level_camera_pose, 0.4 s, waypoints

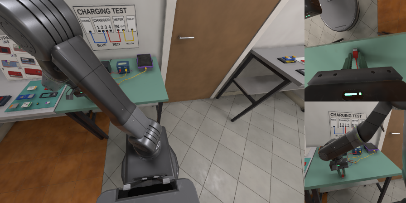R -383 538 412, 21 98 1, -98 21 -4, 19. Base. Camera 1395, 0 80 60, 100 0 0
R404634353521598501402521496019 B500500500

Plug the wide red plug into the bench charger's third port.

R406635353507600501400507496015
